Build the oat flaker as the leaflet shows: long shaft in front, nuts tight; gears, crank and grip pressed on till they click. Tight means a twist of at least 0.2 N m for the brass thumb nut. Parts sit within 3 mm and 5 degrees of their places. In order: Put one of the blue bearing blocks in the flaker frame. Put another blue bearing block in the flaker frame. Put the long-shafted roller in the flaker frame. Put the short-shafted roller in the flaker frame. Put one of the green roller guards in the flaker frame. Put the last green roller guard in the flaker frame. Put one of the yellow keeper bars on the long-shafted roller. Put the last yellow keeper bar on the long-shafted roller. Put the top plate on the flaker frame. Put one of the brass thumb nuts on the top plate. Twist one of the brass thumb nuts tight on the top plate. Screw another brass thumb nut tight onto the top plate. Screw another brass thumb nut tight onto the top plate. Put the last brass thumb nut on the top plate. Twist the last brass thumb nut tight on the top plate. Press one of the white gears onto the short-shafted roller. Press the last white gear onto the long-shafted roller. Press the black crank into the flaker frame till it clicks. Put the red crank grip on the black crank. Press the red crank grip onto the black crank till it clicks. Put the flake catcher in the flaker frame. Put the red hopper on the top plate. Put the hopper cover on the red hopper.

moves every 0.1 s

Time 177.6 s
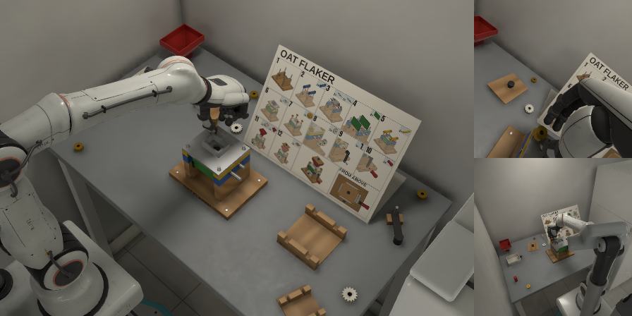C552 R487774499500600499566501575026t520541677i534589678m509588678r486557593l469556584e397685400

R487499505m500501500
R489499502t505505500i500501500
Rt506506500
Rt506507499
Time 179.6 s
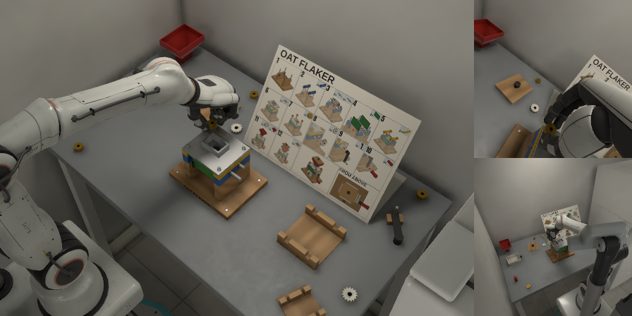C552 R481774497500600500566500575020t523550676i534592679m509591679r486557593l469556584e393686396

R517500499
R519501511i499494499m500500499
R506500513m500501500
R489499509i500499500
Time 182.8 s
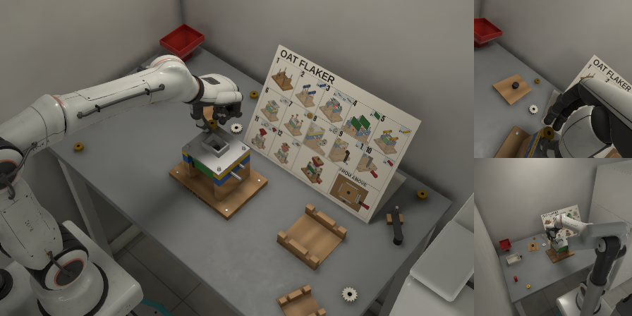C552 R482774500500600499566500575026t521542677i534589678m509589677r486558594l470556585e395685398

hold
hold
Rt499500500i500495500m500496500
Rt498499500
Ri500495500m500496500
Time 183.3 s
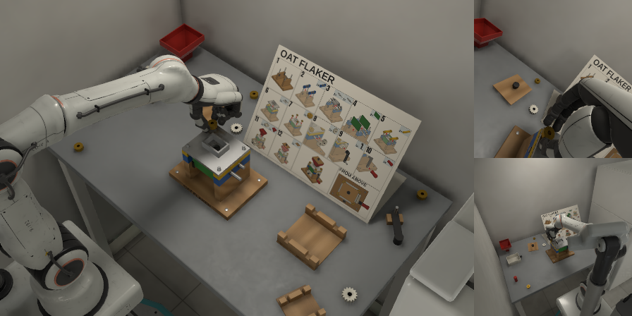C552 R482774499500600499566500575023t523543676i534587678m509587678r486558594l470556585e395685398

Ri500495500m500496500
R500500499i500495500m500496500
Ri500500499m500496500
Rt499501500i500498499m500501500
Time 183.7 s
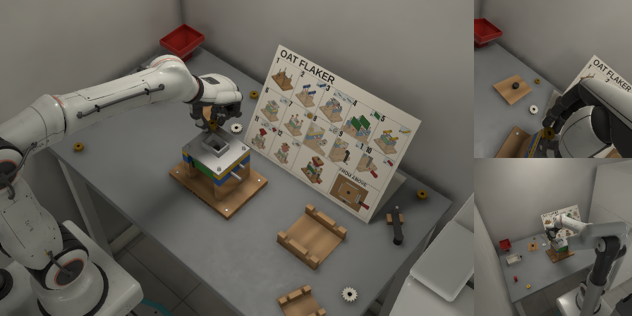C552 R482774500500600500566500575019t522542677i534583678m509582678r486558594l470556585e395685398

Rt500513497i498493498m500496498r500500498l500500498
Rt502523493i497487496m499491495r500500496l500500496
Rt502524492i497486495m499489495r500500496l501500496
Rr500500496l501501496
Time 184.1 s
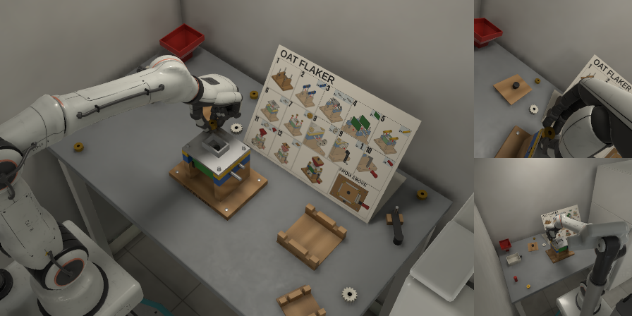C552 R482774500500600499566500575015t521545676i534582678m509581677r486557590l470556581e395685398

Rr500500496l501501496
Rr500501496
Rr500501496l500501497
Rr500501496l500501497
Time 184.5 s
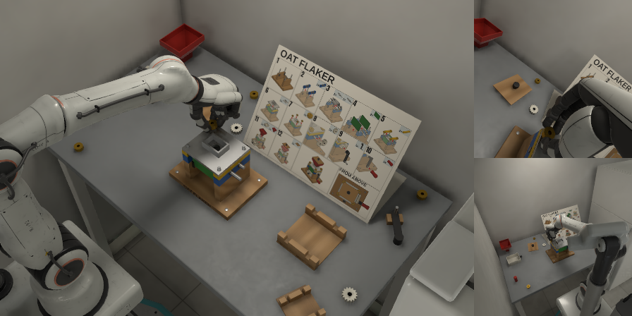C552 R482774500500600500566500575015t521545676i534582678m509581677r486558586l470557577e395685398

R500499499500503500500
R500499499500510500500i497486495r499501496l500501497
R500499499500515500500
R500499499500517500500t504524493i497485495m500490496r499502498l500501498
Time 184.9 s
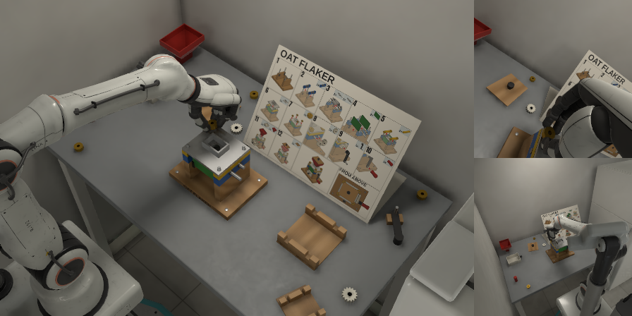C552 R482774500500600500575500566015t520545676i534582678m509581677r486559581l469559573e395686397

R500499499500517500500t504528491i497484494m499488495r500502499
R500499499499517500500t505531489i496482493m499487494r500502499
R500499499499517500500t505533488i496482493m499486493
R501499499499517500500
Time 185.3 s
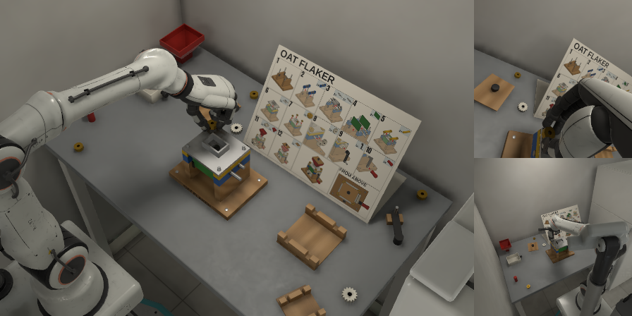C552 R482774499500600500590500544014t520546676i534581678m508581677r486561580l469559572e396685398

R501499499500517500500t506532488
R501499499500517500500
R501499499500517500500
R501499499499517500500
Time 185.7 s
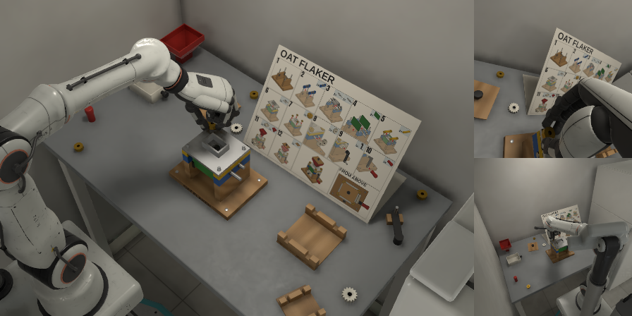C552 R482774499500600500598500520014t520545676i535581678m508580677r486561580l469559572e398685401

R501499499499517500500
R501499499499517500500
R500499499500517500500t508533488
R500499498500517501500
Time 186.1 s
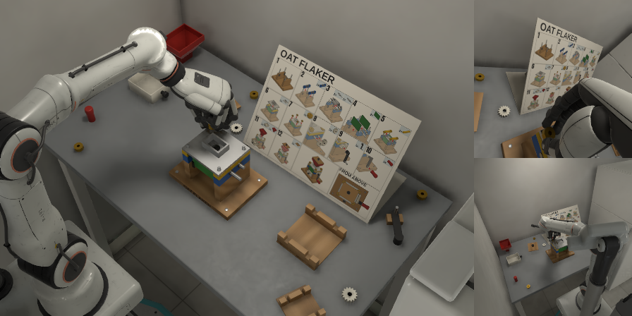C552 R482774499501600500600499495014t518545676i535580678m508581677r486561580l469559572e401685406

R501499498499517501500
R501499499499517501500
R500499498499518501500t510533488i495483493
R500499498500518500500
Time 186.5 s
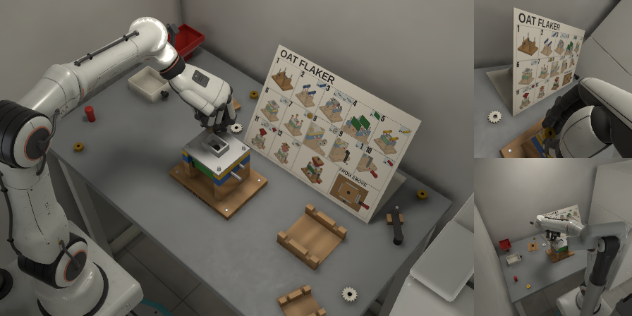C552 R482774499501600500595499470014t518545676i534580678m508581677r486561580l469559572e404686413

R500499498500518500500
R500499498500517501500t512533488
R500499498499514501500
Rt514533488i496482493m499485493
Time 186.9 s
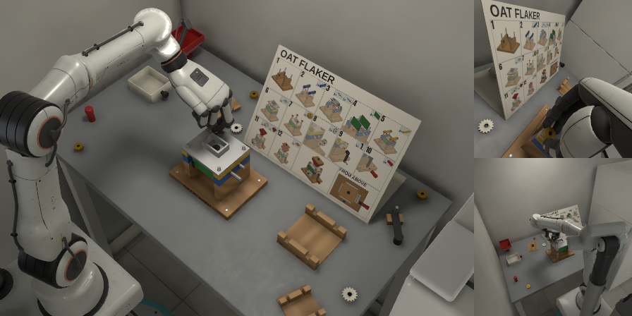C552 R482774499501600500586499448014t517545676i534580678m508581677r486561580l469559572e407688420

hold
R500499498500501501500
Rt515534488
R500499498500500500500
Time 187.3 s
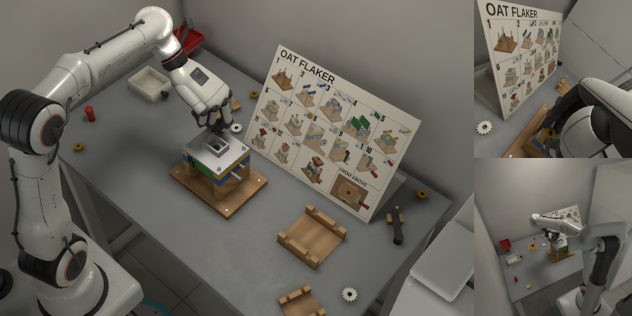C552 R482774500501600499585499447014t516545676i534580678m508581677r486561580l469559572e408688421

Rt516534488
hold
Rt517534487
R500499499500500500500
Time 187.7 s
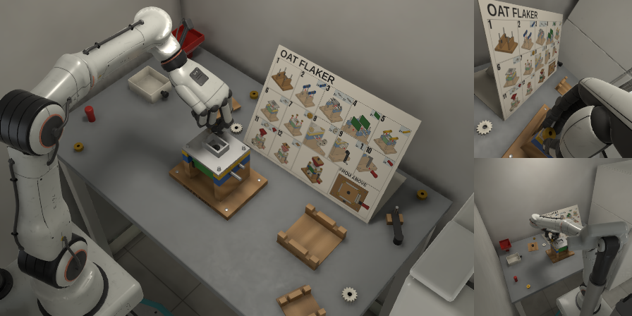C552 R482774500501600499585498448014t517545676i534580678m508581677r486561580l469559572e408688421

hold
hold
hold
R500499499500500500500
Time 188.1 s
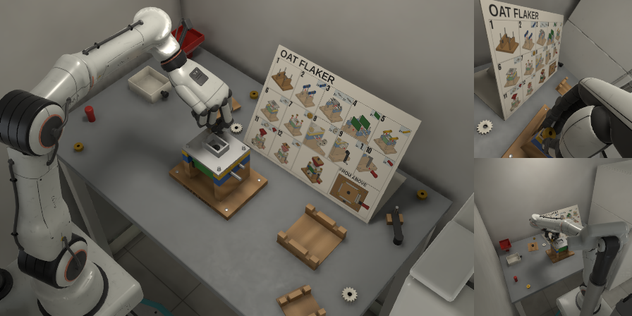C552 R482774500502600499586498449014t518545676i534580678m508582677r486561580l469559572e408688421

hold
Rt516534487i496481492
hold
Rt514529490i496484494m500487494l499500500
Rt506513497i498493498m500494498
Rt499500500i500501500m500501500r501500500
Rt500499500i500501500
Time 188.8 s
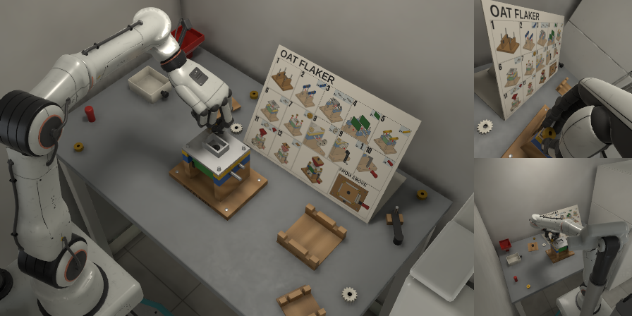C552 R482774500502600499586498450016t519544676i534581678m508582678r486561580l468559572e407688420

R500500499t500499500i500502500m500502500r499500500l501500500
Rt501498500i499502500m500502500r499500500
Rt501496500i499505500m500505500r499500501l501500501
Rt503496500i499509499m500506500r500498506l501498505
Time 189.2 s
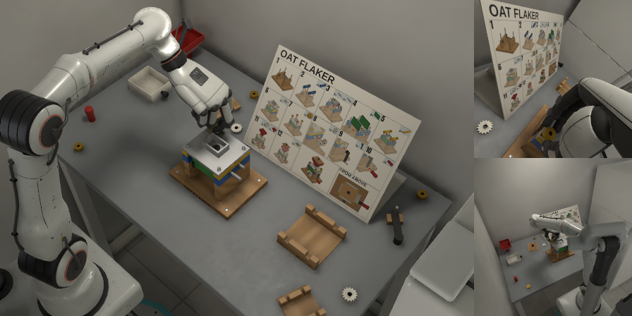C552 R482774500502600499586498449023t518541676i533585678m508586678r486561580l468559573e408688421

Rt502499500i500507499m501505500r500498505l501499505
Rt502502500i500503500r500498509l501499504
Rt501503500l502497505
Rr500499507l501497505
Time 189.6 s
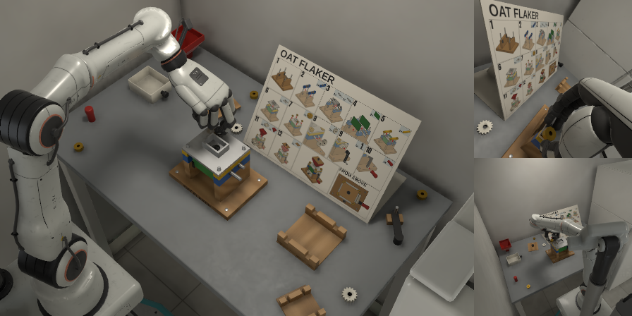C552 R482774500502600499586498449029t521540676i533591678m509591678r486558588l469557578e408688421

Rr500500503l501499505
Rr500500502l500500503
Rr500500501
Rl500500501
hold
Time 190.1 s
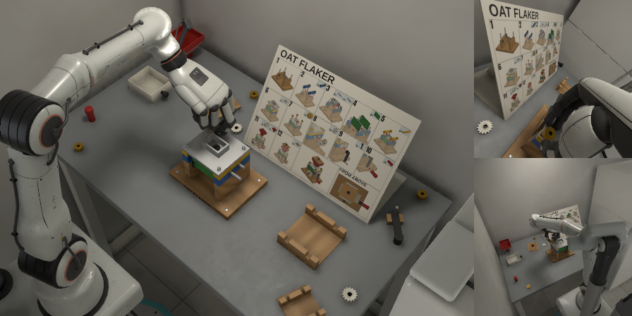C552 R482774500502600499586498449028t521541677i533591678m509591678r486557593l470555584e408688421

R500499499500501501500
R500499498501503501500
R500499498501502501500
hold
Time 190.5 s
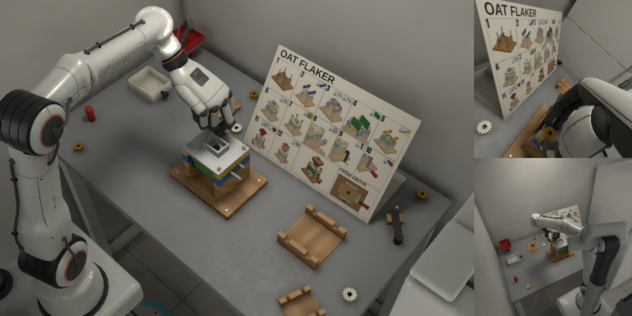C552 R482774499500600500584499447028t521541677i533591678m509591678r486558593l469555584e408688421

Rt500501500
hold
R500495499
R500486498
R499479504t500497500i500504500m500504500
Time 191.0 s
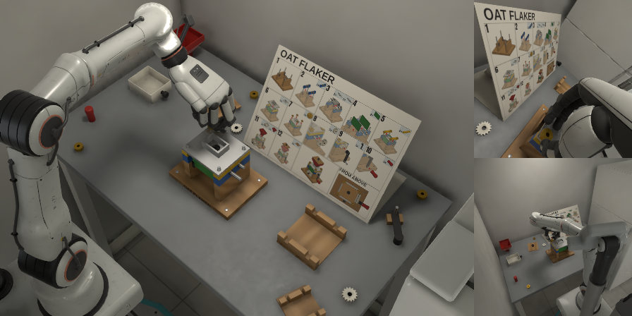C552 R482772499500600500585500447027t521542677i533591678m509591678r486558593l469555584e408688420

R496480519500499500500
R495485535499498500500
R496489544499498500500
R499491548500497500500
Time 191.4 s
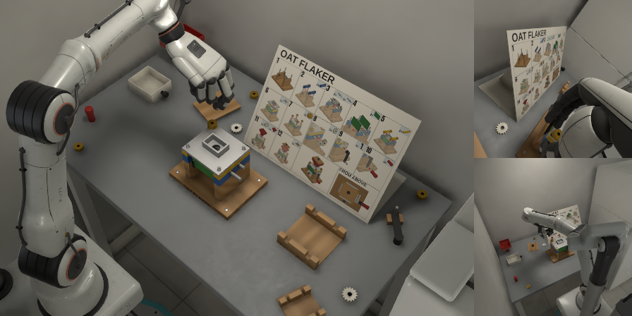C552 R480764512501600499586499448034t521539677i533594678m509595678r486558594l469555584e410690430

R504493548501497501500
R510495548501497500500
R516499547501497500500
R521504544501496500500
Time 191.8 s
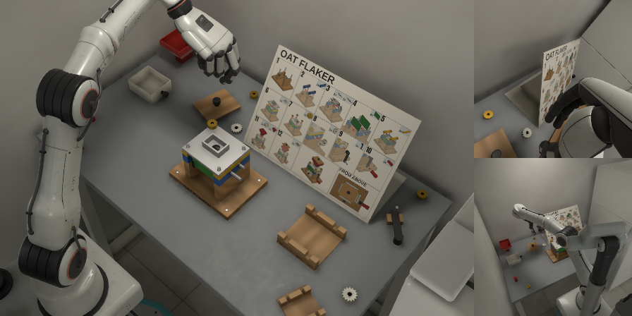C552 R484762534500600498588499452035t521539677i533594678m509595678r486558594l469555584e416700449

R524512539501496500500
R526520535502497500500
R527530528502497500500
R527536521502497499500
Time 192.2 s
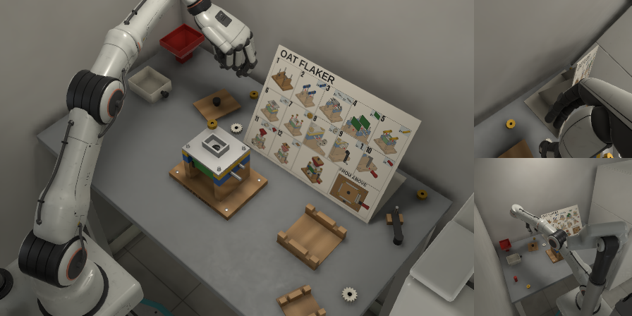C552 R496773550499600498590500457035t521539677i533594678m509595678r486558594l469555584e424715464

R526539518502497499500
R525540516502497499500
R526540515501497499500
R523537513501497499500
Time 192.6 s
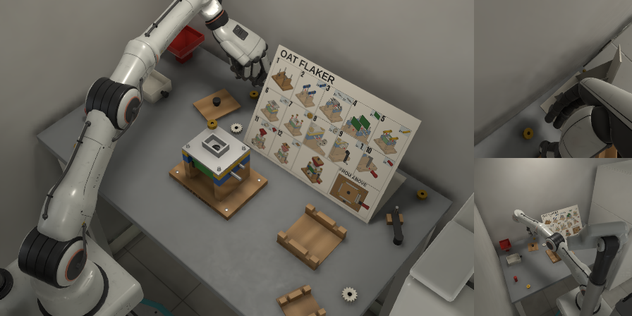C552 R506790558500600498592500460035t521539677i533594678m509595678r486558594l469555584e430728471

R516532509
R508521504
R503510501
hold
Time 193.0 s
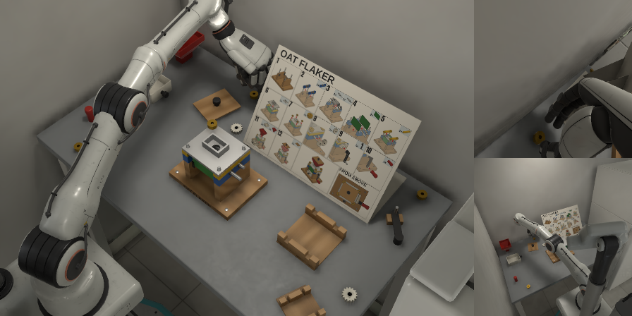C552 R509798560500600499592499461035t521539677i533594678m509595678r486558594l469555584e433734474

hold
hold
R501507499
R501514500
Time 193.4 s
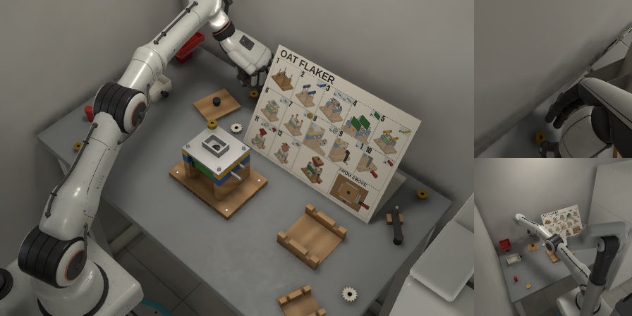C552 R509800560500600499592499461035t521539677i533594678m509595678r486558594l469555584e433734474

R500518500
R500515500
R500513499
R500511498
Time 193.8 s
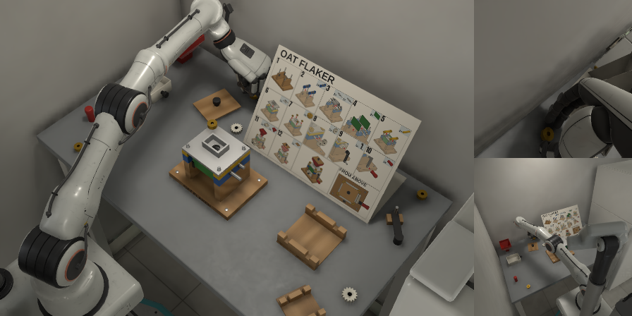C552 R509807560500600499592499461035t521539677i533594678m509595678r486558594l469555584e433735475

R500506498
hold
hold
Rt500504500i500497500m500497500
Rt500506500i500495500m500495500
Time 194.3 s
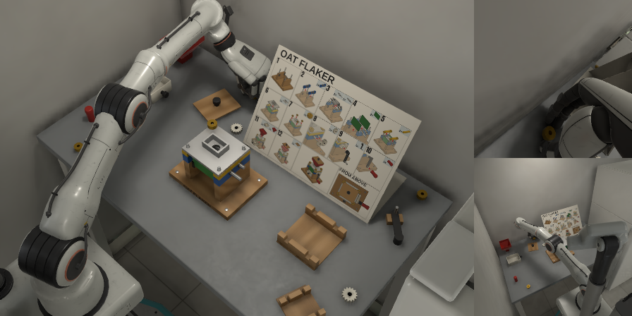C552 R509808560500600499592499461031t521541677i533593678m509593678r486558594l469555584e433735474

Rt500506500i500494500
Rt500505500i500494500m500495500
Rt500504500i500494500m500495500
Rt500504500i500494500m500495500
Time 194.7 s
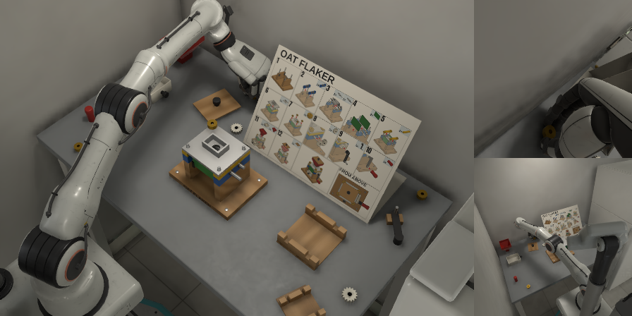C552 R509808560500600499592499461020t521545677i533586679m509587678r486558594l469555584e433735474

Rt500501500i500498500m500499500
Rt501508498i500497499m500498499r500500499l501500499
Rt502514496i499495498m500496498r500500496l501501496
Rt502516495i499493497m500494497
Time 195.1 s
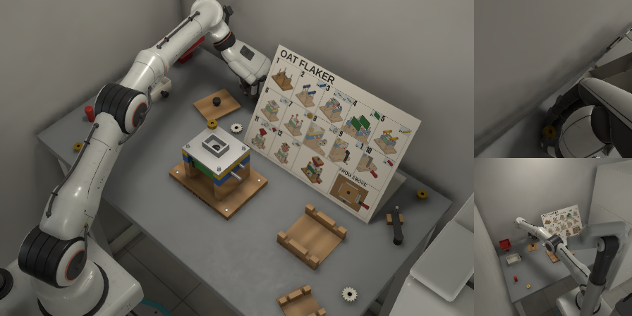C552 R509808560500600499592499461018t521547677i534585678m509587678r486558591l470556582e433735474

Rr500500496l501501496
Rt501516496i499491498m499492497r500500496l501501497
Ri498491498r500500496l501501497
Rt502515496r500501496l500501497
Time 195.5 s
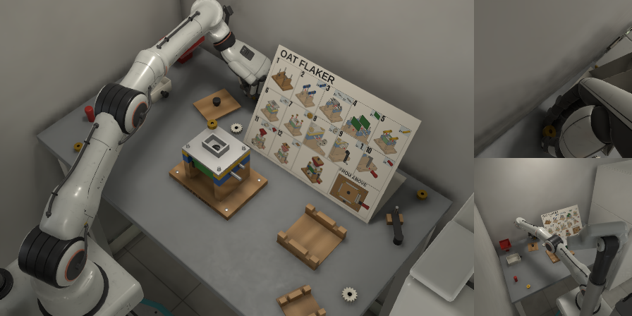C552 R509808560500600499592499461017t520548677i534585679m509587678r486558587l470557578e433735474

Ri498492497r500501496l500501497
hold
Rr500501496l500501497
R500497499
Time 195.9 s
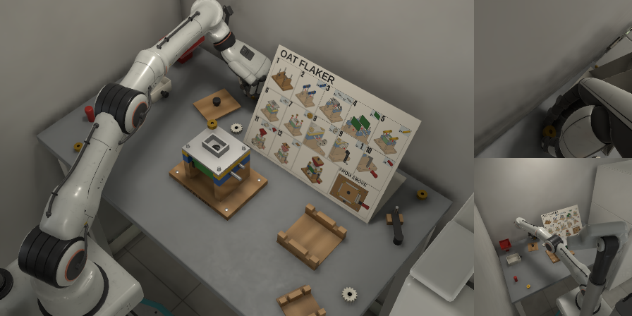C552 R509808560500600499592499461017t520547677i534585678m508586678r486559582l469558574e433735474

R499487498500499500500
R498476497r499502498l500501499
R492463494500496500500
R487456491500494501500
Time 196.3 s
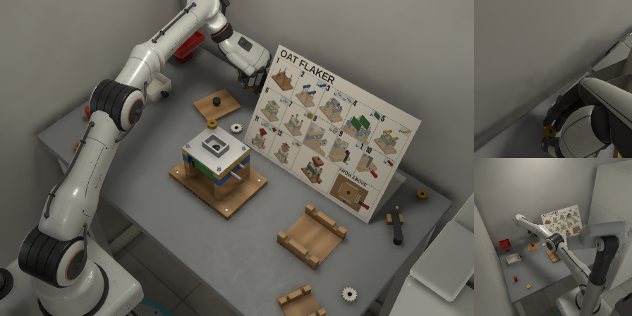C552 R508800559500600499593499464017t520547677i534585678m508586678r486560580l469560572e432730472

R483449489501493500500
R483450488500492500500
R482451486500491500500
R482454482500492501500
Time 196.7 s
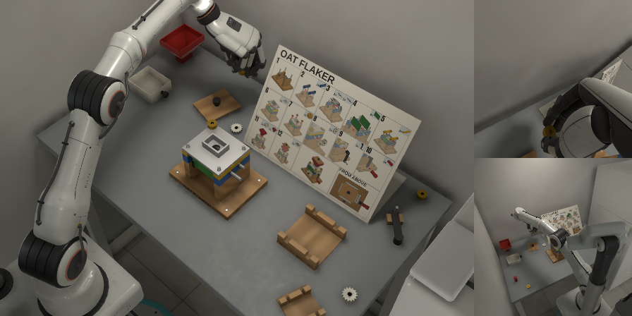C552 R500776554501600500597499477017t520547677i534585678m508586678r486560580l469560572e425714462

R482456473500491501500
R482462465499491500500
R483473458500491500500
R483482453500491501500
